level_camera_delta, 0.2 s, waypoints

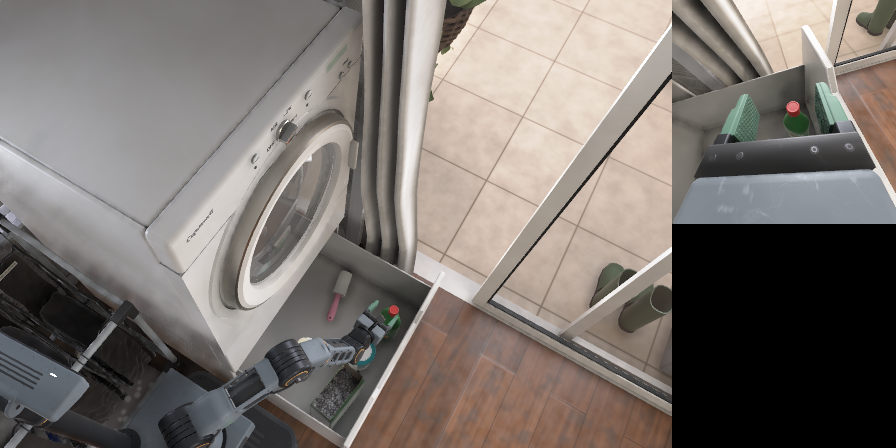R 221 1746 596, 62 27 73, 76 0 -65, 70. Camera 2212, 3 88 47, 100 -4 0

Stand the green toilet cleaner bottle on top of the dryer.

R500522500
